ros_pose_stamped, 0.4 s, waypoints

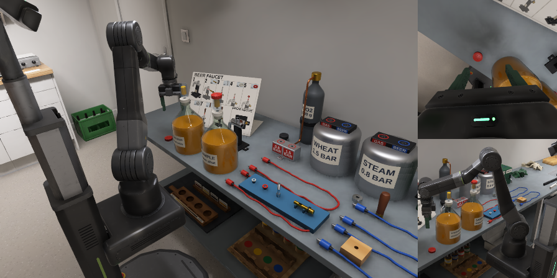R 426 350 171, -3 -4 -100, 74 -68 0, 83. Base. Camera -176 -815 714, 49 72 -49, 80 -60 -7
pose: {position: {x: 0.4262, y: 0.3497, z: 0.1712}, orientation: {x: 0.916, y: 0.401, z: -0.020, w: 0.010}}
gripper: {position: 0.0826}
base: {forward: 0.0000, left: 0.0000, turn_left: 0.000}

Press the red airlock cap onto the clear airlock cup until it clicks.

pose: {position: {x: 0.3803, y: 0.3653, z: 0.0489}, orientation: {x: 0.896, y: 0.443, z: -0.022, w: 0.012}}
base: {forward: -0.0002, left: 0.0002, turn_left: 0.000}
